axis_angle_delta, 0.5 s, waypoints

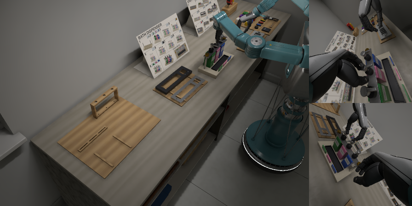R 478 -169 223, 0 0 -100, 98 20 0, 15, tips 15 32 125, 24 62 126, 6 62 126. L 609 -13 216, 0 0 -100, -22 98 0, 31, tips 15 -24 124, 23 -70 125, 6 -70 125. Base. Camera 377 1516 1139, 28 -64 -72, -91 -41 1

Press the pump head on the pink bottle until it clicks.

right position: 0.0 0.0 0.0; gripper: 1.5; thumb: 0.0 -0.1 0.0; index: 0.0 0.0 0.0; middle: 0.0 0.0 0.0
left position: 0.0 -0.1 -1.5; gripper: 3.1; thumb: 0.0 0.0 0.1; index: 0.0 0.0 0.0; middle: 0.0 0.0 0.0
base: 0.0 0.0 0.0
